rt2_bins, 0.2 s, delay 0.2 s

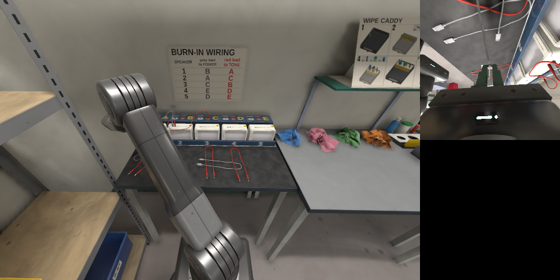R 529 284 123, 7 -58 -81, 100 0 8, 11. Base. Head 3 38. Camera -82 7 623, 79 4 -62, 5 -100 0

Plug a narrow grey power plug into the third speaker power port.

0 129 130 166 149 119 138 254 128 128 128 128 128
